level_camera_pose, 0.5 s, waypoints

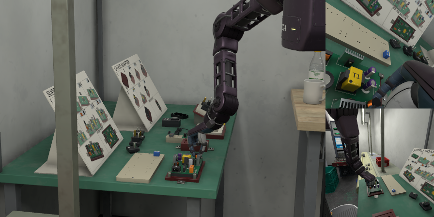R 114 533 1692, 1 100 2, -81 0 59, 3, tips 13 27 104, 13 48 106, 6 37 53, -9 36 47, -18 35 43. Base. Camera 579, 0 22 98, 100 -1 0
R528633673501600502419500559003t500500500i500500500m500500500r500500500l500500500 B500500500

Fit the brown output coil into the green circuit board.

R528635673500600502419499559000t501510496i502489496l501499501
